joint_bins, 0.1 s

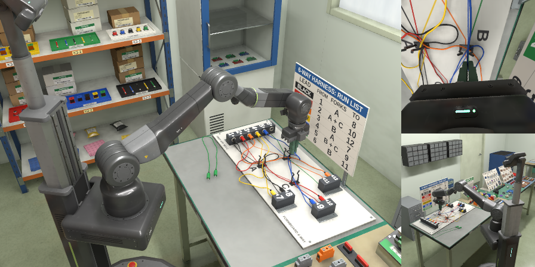R joints -43 73 35 0 72 90, 637 445 72, -1 0 -100, 73 68 0, 2. Torso joints 503. Base. Camera 559 -887 1054, -19 80 -56, 98 21 -4

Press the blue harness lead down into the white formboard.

127 128 124 127 130 129 0 128 128 128 128
